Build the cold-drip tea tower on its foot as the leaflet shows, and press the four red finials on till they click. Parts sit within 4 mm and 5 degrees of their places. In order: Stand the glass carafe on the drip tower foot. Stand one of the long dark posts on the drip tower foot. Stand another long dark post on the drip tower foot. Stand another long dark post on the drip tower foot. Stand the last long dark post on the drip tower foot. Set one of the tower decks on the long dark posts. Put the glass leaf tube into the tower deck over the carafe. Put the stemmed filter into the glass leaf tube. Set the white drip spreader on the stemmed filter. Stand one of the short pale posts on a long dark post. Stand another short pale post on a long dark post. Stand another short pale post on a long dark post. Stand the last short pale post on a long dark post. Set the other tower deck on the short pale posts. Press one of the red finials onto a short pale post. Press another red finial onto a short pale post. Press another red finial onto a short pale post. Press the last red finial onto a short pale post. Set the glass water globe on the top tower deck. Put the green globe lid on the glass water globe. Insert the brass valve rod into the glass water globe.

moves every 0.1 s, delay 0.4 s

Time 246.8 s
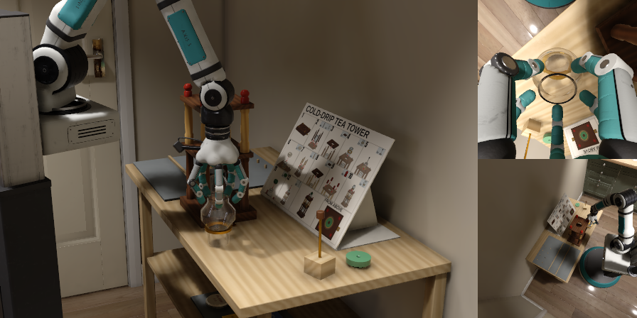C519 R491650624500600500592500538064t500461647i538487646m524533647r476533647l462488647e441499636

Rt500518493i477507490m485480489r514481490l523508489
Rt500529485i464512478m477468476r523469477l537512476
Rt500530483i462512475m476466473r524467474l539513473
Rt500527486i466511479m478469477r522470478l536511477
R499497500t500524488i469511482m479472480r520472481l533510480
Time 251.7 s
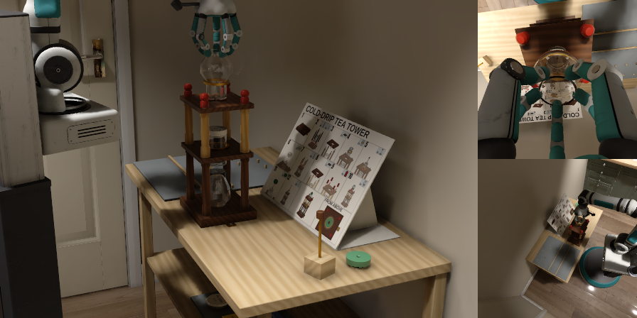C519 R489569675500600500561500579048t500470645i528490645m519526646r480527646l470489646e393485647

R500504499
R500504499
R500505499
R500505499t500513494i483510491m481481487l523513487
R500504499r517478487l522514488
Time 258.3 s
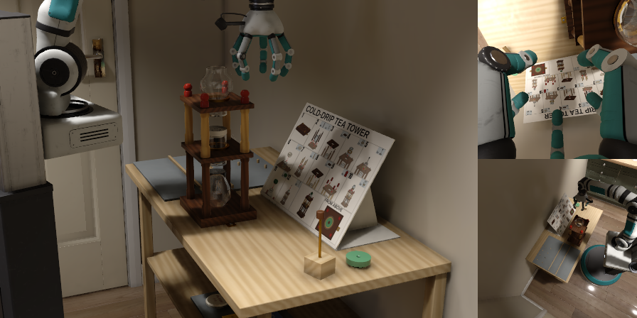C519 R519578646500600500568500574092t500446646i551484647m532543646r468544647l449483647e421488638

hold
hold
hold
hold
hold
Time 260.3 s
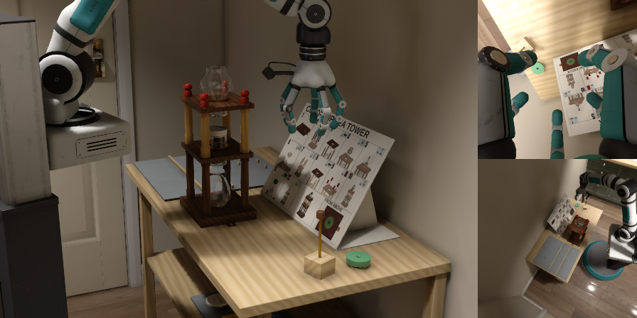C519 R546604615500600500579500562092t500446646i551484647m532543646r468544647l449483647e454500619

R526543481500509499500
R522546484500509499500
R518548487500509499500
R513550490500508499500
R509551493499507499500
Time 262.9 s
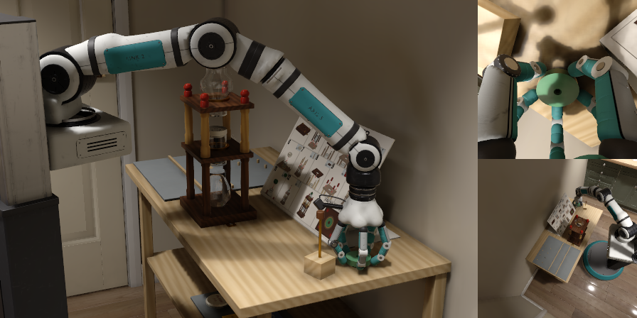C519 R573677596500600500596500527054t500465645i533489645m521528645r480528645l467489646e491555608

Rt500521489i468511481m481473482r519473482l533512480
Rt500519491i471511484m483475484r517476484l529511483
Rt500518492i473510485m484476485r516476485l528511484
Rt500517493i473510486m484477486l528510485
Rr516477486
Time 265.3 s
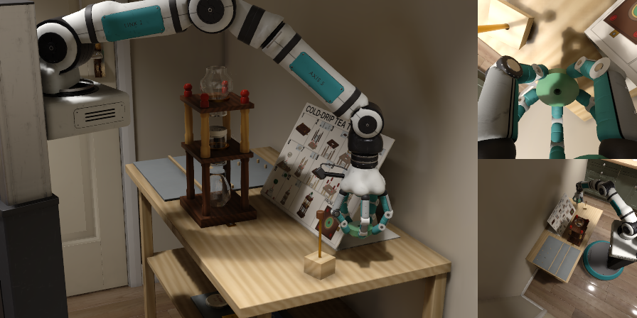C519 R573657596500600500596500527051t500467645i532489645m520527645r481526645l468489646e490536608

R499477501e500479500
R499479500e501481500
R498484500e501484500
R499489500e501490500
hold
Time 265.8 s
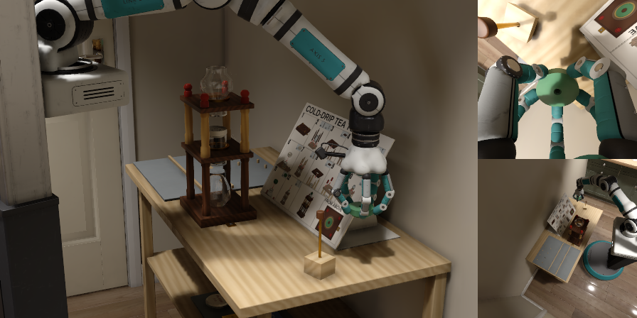C519 R573644596500600500596500527051t500467645i532489646m520527645r481526645l468489646e490524608

hold
hold
hold
hold
R494494504
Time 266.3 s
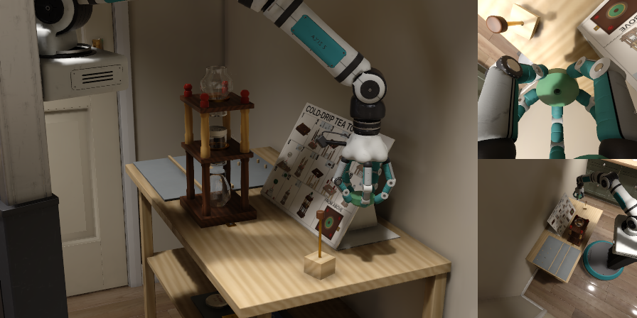C519 R573639596500600500596500527051t500467645i532489646m520527645r481526645l468489646e491517608

R488488510500499500500
R482481516500497500500
R476477521500495500500
R471473526500494500500
R468471529500493500500
R468470529500491500500
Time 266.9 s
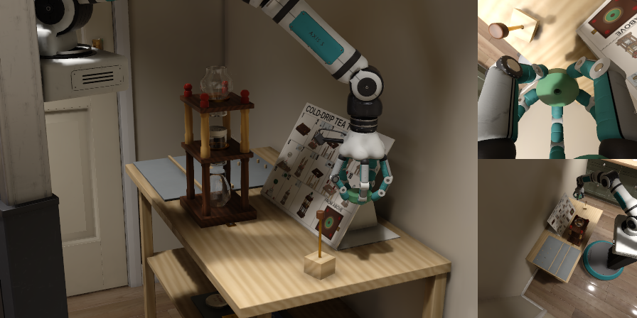C519 R571637598500600500596500528051t500467645i532489646m520527645r481526645l468489646e490513609

R468470529500490500500m488479489r512480489l523510488
R467469530500490501500
R467469529500489501500
R468470529501488501500
R468470529501488501500
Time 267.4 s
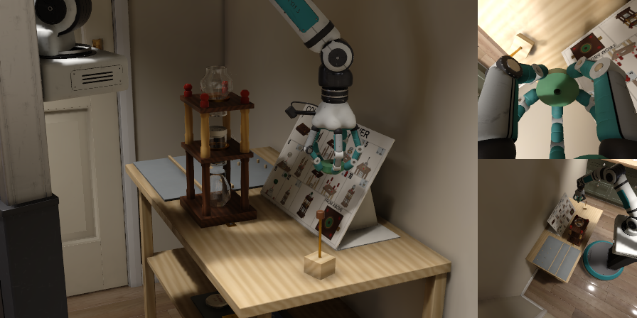C519 R556623612501600500592499540051t500467645i532489646m520527645r481526645l468489646e481490616

R468470529500488501500
R468470530500487501500
R468470530500487501500
R468470529500487500500
R468470529501487500500
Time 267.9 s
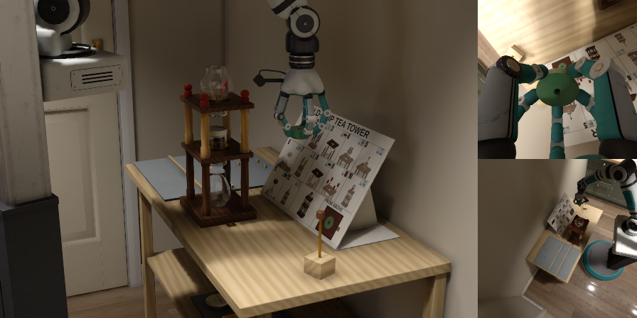C519 R539607628501600500581499558051t500467645i532489646m520527645r481526645l468489646e466472624

R468470529501488501500
R468470528500488501500
R469470529500489501500
R468470529501490501500
R468470529501490501500
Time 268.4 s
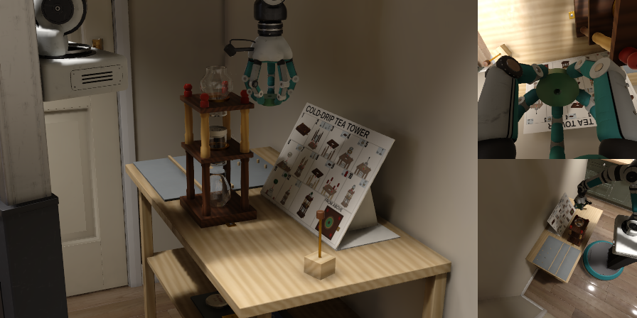C519 R521591645501600500564499576051t500467645i532489646m520527645r481526645l468489646e447459629

R468472529500491500500
R468476530500492500500
R469487528501493501500i477512488
R474500523501495501500
R484510514500497501500
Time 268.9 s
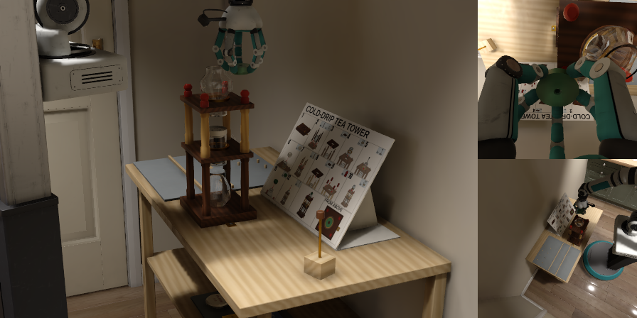C519 R504575661501600500547500588051t500467645i532489646m520527645r481526645l468489646e428451630

R494513506500498501500
R499509501
R500503499
R500499498501500500500
hold
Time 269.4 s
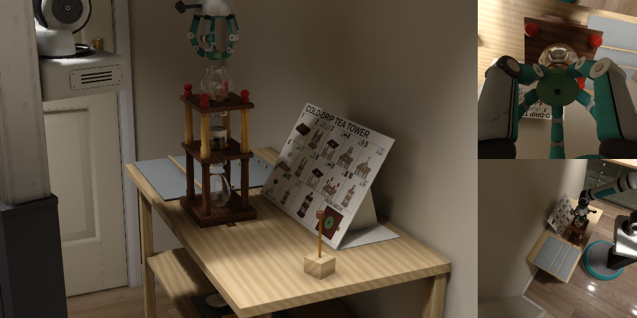C519 R489571675501600500537500593051t500467645i532489645m520527645r481526645l468489646e419449630

R500499499
hold
hold
hold
R501500498
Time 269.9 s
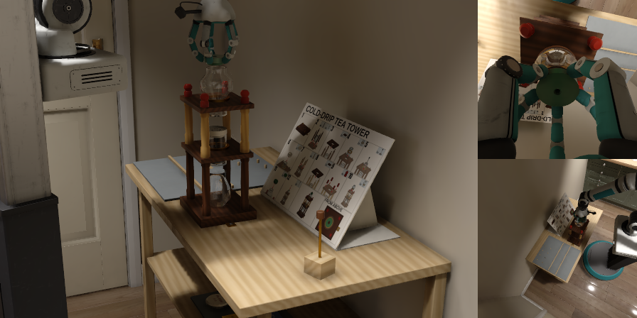C519 R489573675500600500536500593051t500467645i532489645m520527645r481526645l468489646e420450631

hold
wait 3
R500501498
R500503498
R500504499
R500504499
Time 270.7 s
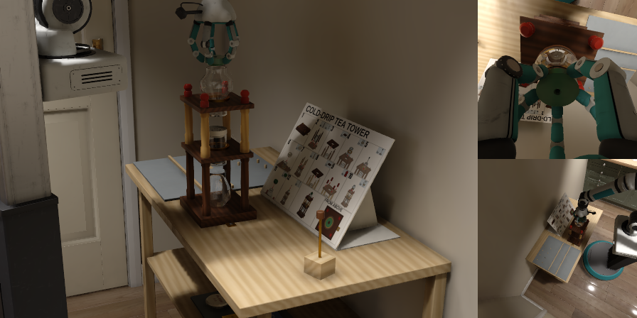C519 R489574675500600500536500593051t500467645i532489645m520527645r481526645l468489646e421450631

R499504499
R499503498
R499504498r512479489l524511487
R500499499
hold
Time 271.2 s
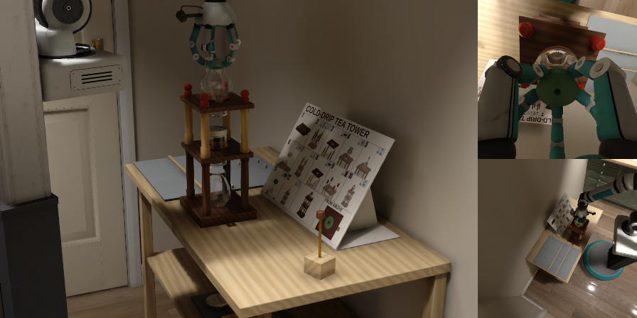C519 R489576675500600500536500593051t500467645i532489645m520527645r481526645l468489646e422450631

hold
hold
Rm489478488r513479488
hold
hold
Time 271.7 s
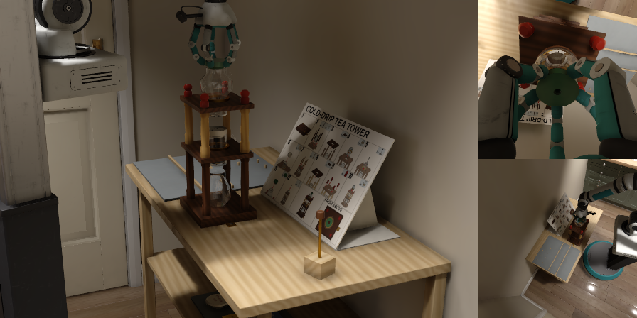C519 R489576675500600500536500593051t500467645i532490645m519527645r480526645l468490646e422450632

R499498498
R499496498i476512488m488477488l525511486
R500494499
R500494499
R500496499
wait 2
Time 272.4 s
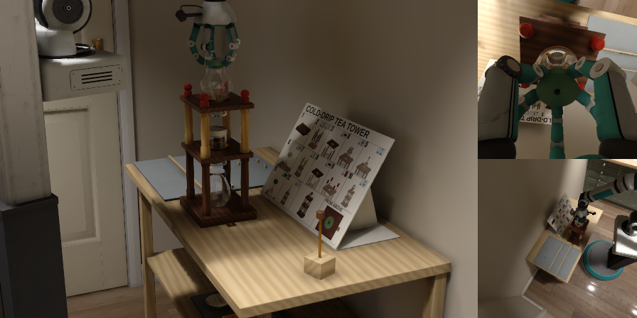C519 R489575675500600500536500593051t500467645i532490645m520527645r480526645l468490646e422450631

hold
R499500498
R499503498
R499504499
R500504499
R500503499
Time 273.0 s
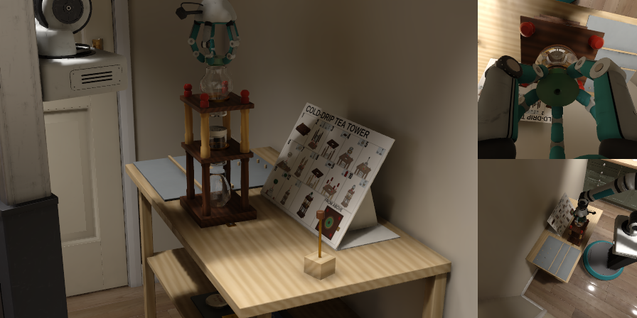C519 R489574675500600500536500593051t500467645i532490645m520527645r481526645l468490646e421450631

R500503498
R499504498
R500499499
R500499499i476512487m487477488r514478487
hold
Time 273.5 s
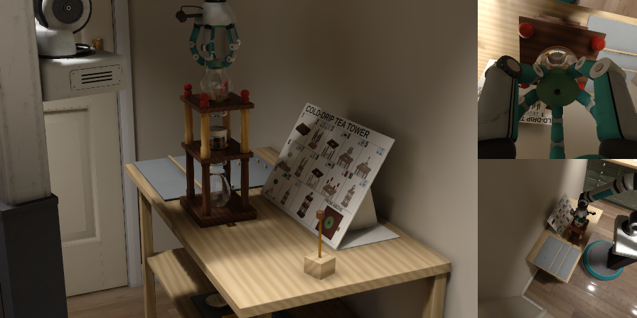C519 R489576675500600500536500593051t500467645i532490645m520527645r481526645l468490646e422450631

hold
hold
hold
hold
R499500499
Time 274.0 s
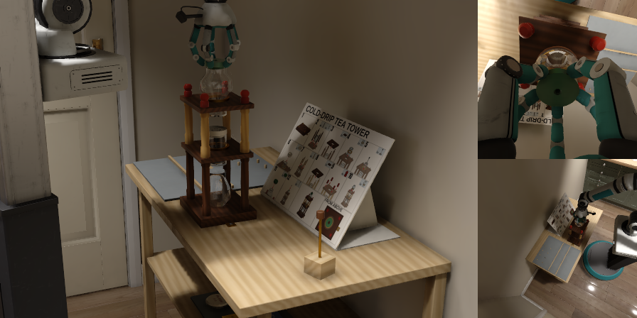C519 R489576675500600500536500593051t500467645i532490645m520527645r481527645l468490646e422450632

R499501499
R500502499
R500502498
R500502498
R499502499
R499502499
R499503499
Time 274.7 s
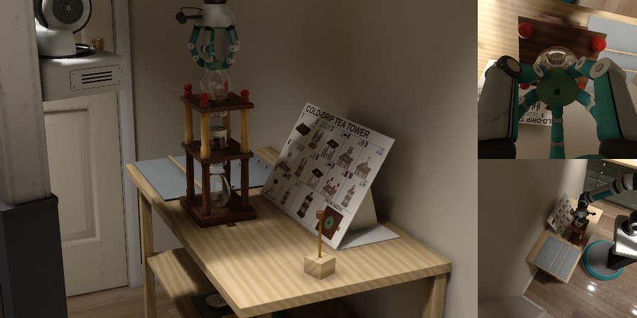C519 R489577675500600500536500593051t500467645i532490645m520527645r481527645l468490646e423450632

Ri476513487l526510486
hold
R499501499
R500500499
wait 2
R499499498
R500500498
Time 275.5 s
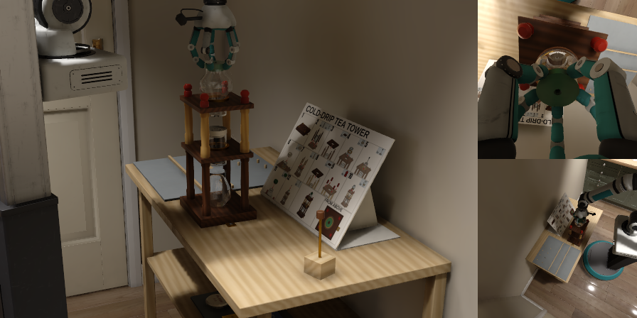C519 R489578675500600500536500593051t500467645i532490645m520527645r481527645l468490645e423450632

R501501499
R501501499
R500502498
R500502499
R499501499
R499500498
R499500498
R498499500
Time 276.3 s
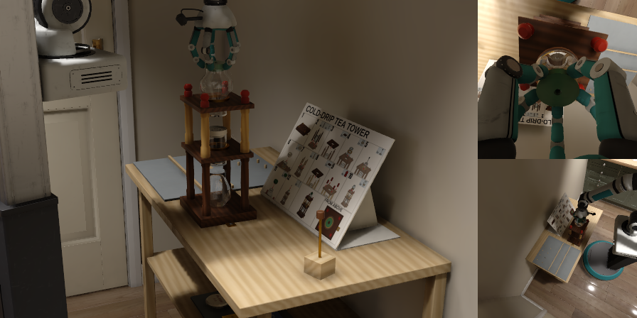C519 R489578675500600500536500593051t500467645i532490645m520527645r481527645l468490645e423450632

hold
R499500500
R500501499
R500502499
hold
R499502498
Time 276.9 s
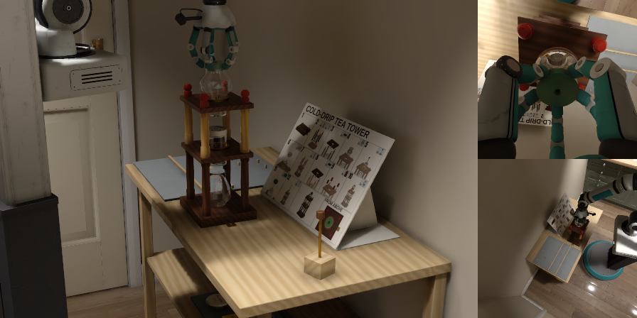C519 R489578675500600500536500593051t500467645i532490645m520527645r481527645l468490645e423450632

R500501499
R500500501
R500500500
R502499499
hold
R501500499
R500501499
R500502499
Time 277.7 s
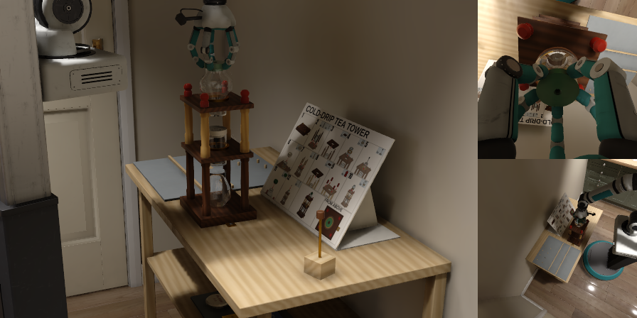C519 R489578675500600500536500593051t500467645i532490645m520527645r481527645l468490645e423450632

hold
R500502498
R500501498m487476487
R501500497
hold
R500500498
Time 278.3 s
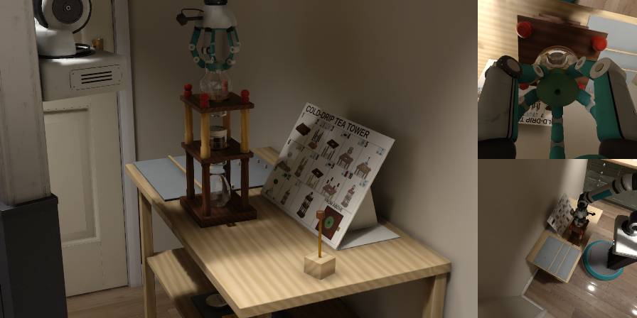C519 R489578675500600500536500593051t500467645i532490645m520527645r481527645l468490645e423450632

R499499497
R499500497
R500501498
R500502499
hold
hold
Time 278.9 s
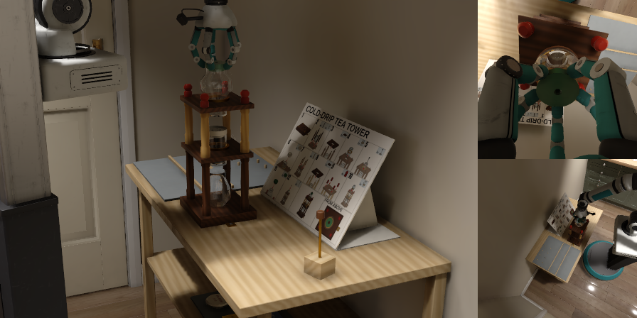C519 R490578675500600500536500593051t500467645i532490645m520527645r481527645l468490645e423450632

R500501498
R499500498
R498500498
R498499498
R498499498
R498500499
R498501499
R499502499
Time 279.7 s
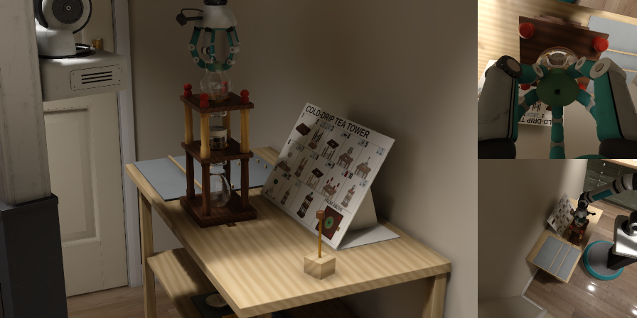C519 R489578674500600500536500593051t500467645i532490645m520527645r481527645l468490645e423450632

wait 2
R499501498
R498500499
R498500500
R498499500
R498499501
R499500500
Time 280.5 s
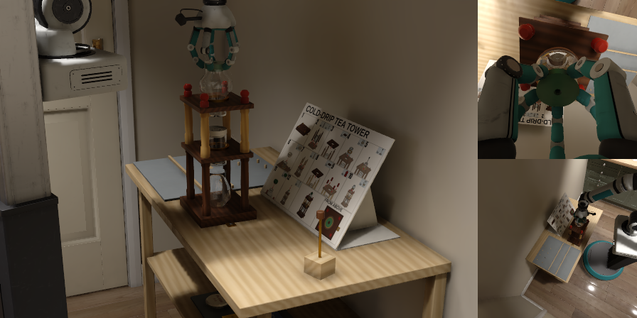C519 R489578674500600500536500593051t500467645i532490645m520527645r481527645l468490645e423450632

R500501499
R500502498
R500502499
R500502499
R500501499
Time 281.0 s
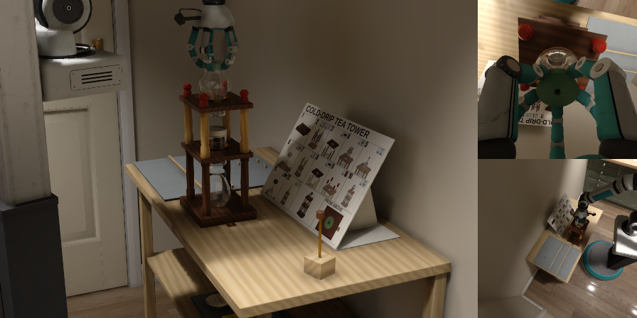C519 R488578675500600500536500593051t500467645i532490645m520527645r481527645l468490645e422450632

R500500500
R500500501
R500499501
R501499501
R502500500
R501501499
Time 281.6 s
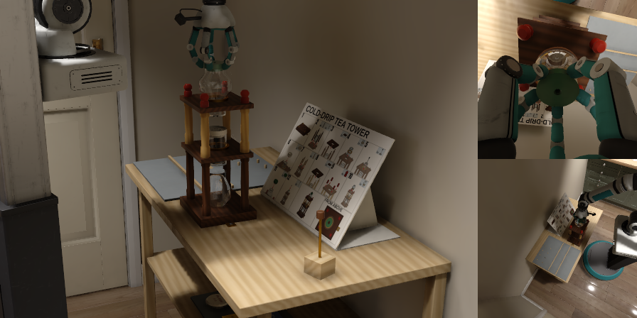C519 R488578675500600500536500593051t500467645i532490645m520527645r481526645l468490645e423450632

hold
R500502498
R499502499
R500501500t500514495m486476487r513477487
R502500500
hold
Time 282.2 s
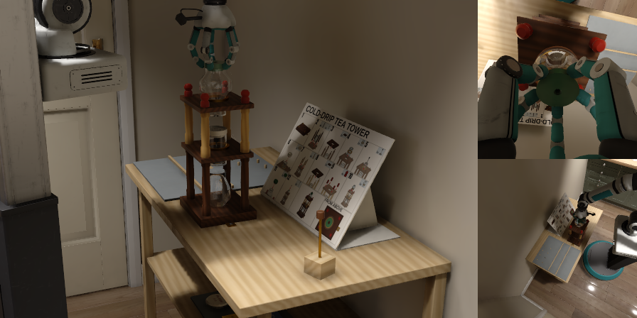C519 R489578675500600500536500593051t500467645i532490645m520527645r481526645l468490645e423450632

R502499499m486477487r514478487l525511487
Rt500513495i477513488m487477487r513479488l524511488
R501501499
Rt500512495i478513488m488478488l523510488
R500502498i479513489r512480489
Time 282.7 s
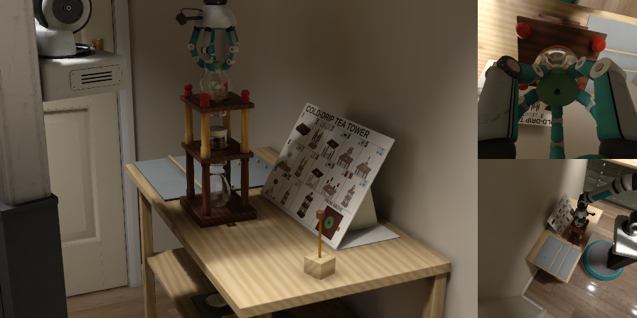C519 R489578676500600500536500593051t500467645i532490645m520527645r480526645l468489645e423450632

hold
R500501499
R501500498i478512488
hold
R502499498
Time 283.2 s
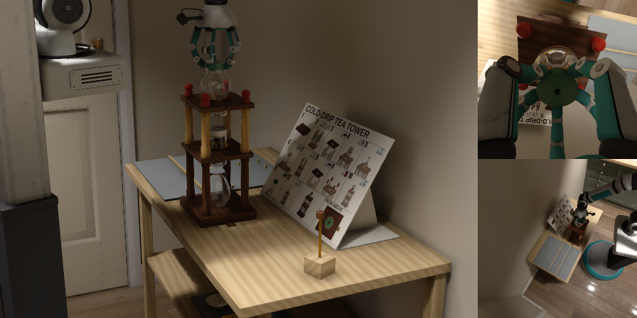C519 R490578676500600500536500593051t500467645i532490645m520527645r480526645l468489646e424450633

R501499497
R500500498
R499501499
R500502499
R500502498
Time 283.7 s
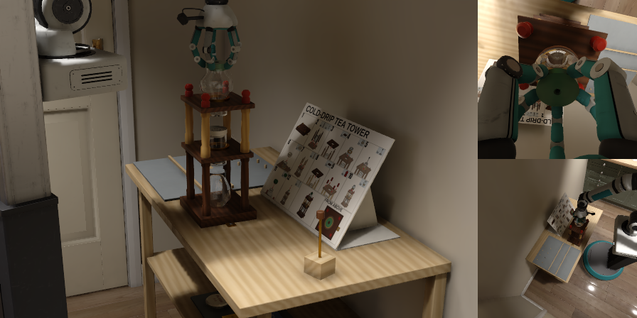C519 R490577675500600500536500593051t500467645i532490645m520527645r480526645l468489646e424450632

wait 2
R500500497i477512488r513479489l523511488
hold
R499500497
R499499496
R499500497
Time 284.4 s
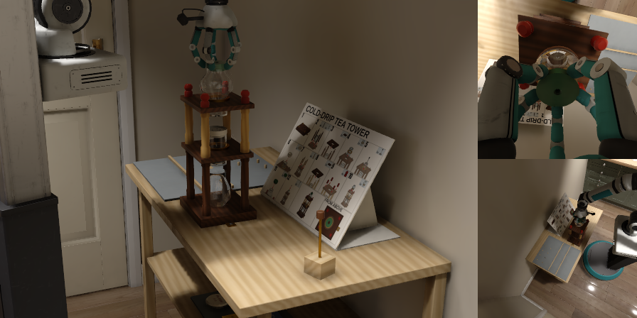C519 R490578675500600500536500593051t500467645i532490645m520527645r480526645l468490646e424450632

R500501499
R500502499
hold
hold
R499500498
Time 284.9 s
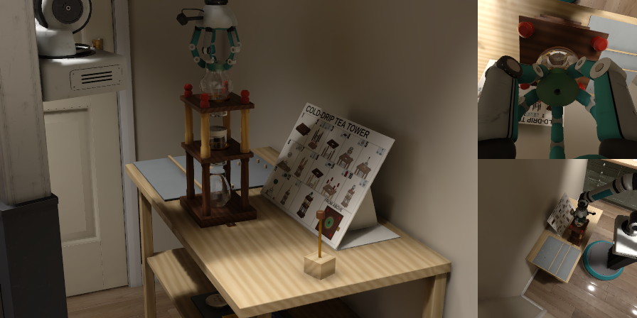C519 R490577674500600500536500593051t500467645i532490645m520527645r481526645l468490646e423450632

R498500497
hold
R499499497
R498499497
R498500498
R499501499
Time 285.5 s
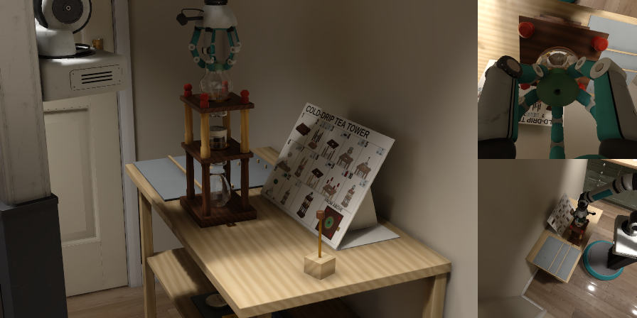C519 R490578674500600500536500593051t500467645i532490645m520527645r481527645l468490646e423450632

R500502499r513480488l524509488
hold
hold
R498501498
R497500498
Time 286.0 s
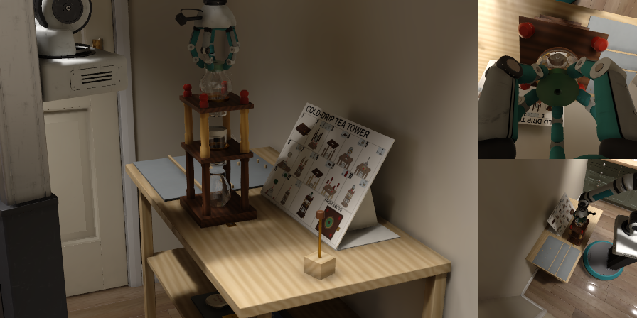C519 R489577674500600500536500593051t500467645i532490645m520527645r481527645l468490646e423450632

Rm487477487r513479488l524510488
R498499499
hold
R498500500
R499501499
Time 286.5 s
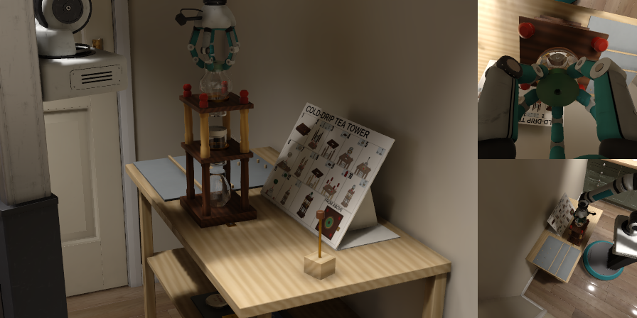C519 R489577674500600500536500593051t500467645i532490645m520527645r481527645l468490646e422450632

R499502499
hold
R500502498
R500501498
R498500500
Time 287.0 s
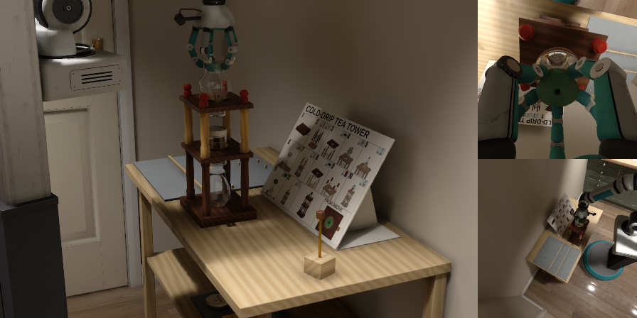C519 R488578674500600500536500593051t500467645i532490645m520527645r481526645l468490646e422450632

hold
R499500500
R499499500
R500500500
R500501500
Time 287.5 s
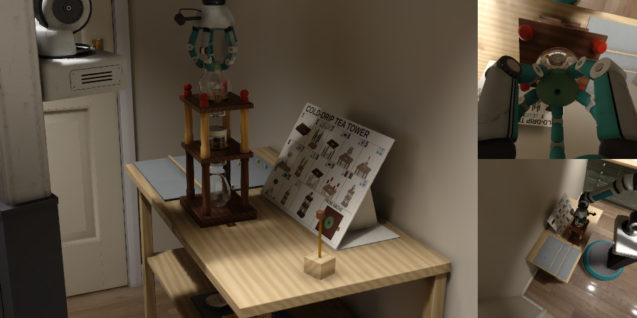C519 R488578675500600500536500593051t500467645i532490645m520527645r481526645l468490646e422450632

R499501499
R499502499
R500502499
R500500500
R499500501
hold
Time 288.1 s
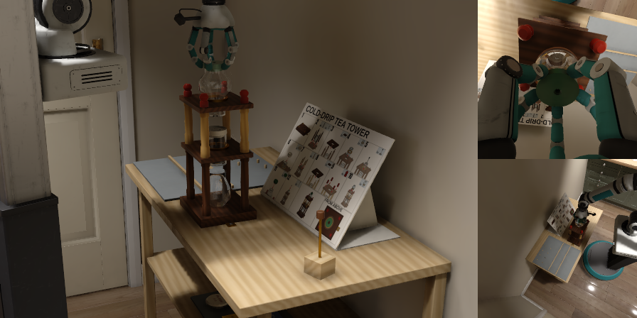C519 R488578675500600500536500593051t500467645i532490645m520527645r481526645l468490646e422450632

R500499500
R501499500t500513495i476513487r514479488l525510487
hold
R502498501
hold
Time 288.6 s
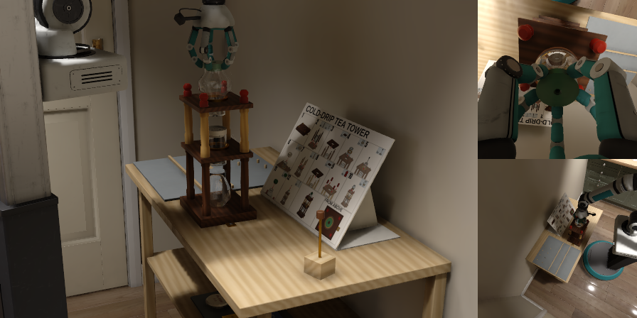C519 R488577675500600500536500593051t500467645i532490645m520527645r481526645l468490646e422450632

R501501500
R500502499
R500502499i477512488l524510487
R499503499
R499502498
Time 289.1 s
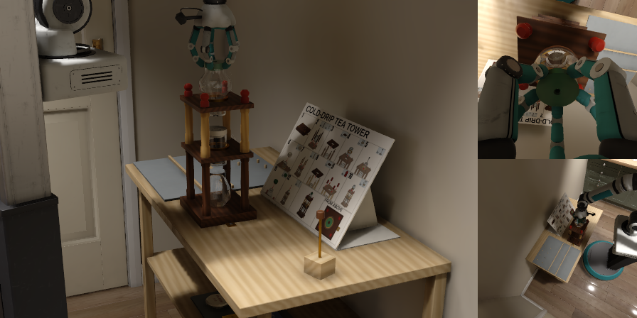C519 R489577676500600500536500593051t500467645i532490645m520527645r481526645l468489646e423450632

hold
R500500500
R501500500
hold
R501499499
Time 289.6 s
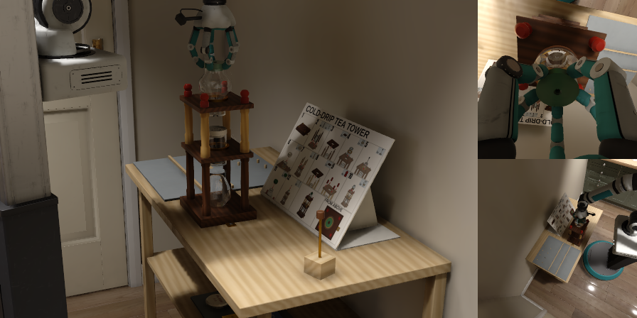C519 R489578676500600500536500593051t500467645i532490645m520527645r481526645l468489645e423450632

R501500499
R501501498
R500502498
R500502499
hold
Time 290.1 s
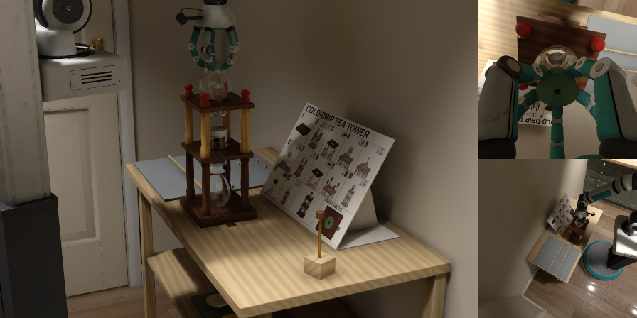C519 R489577676500600500536500593051t500467645i532490645m520527645r481526645l468489645e423450633

R500501500
R501500499
R502500498
R502499498
R502499498
R501500498
R499501499
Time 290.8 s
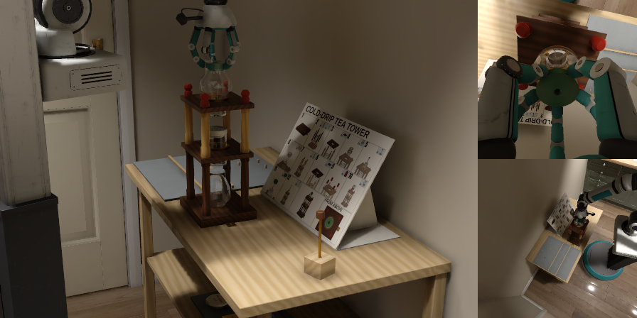C519 R489578676500600500536500593051t500467645i532490645m520527645r481526645l468489645e424450633

R499502499
hold
hold
R499502498
hold
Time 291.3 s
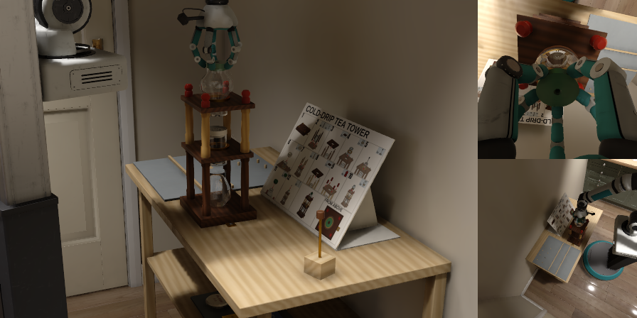C519 R490578676500600500536500593051t500467645i532490645m520527645r481526645l468489645e424450633

R499501498
hold
hold
R500499499
hold
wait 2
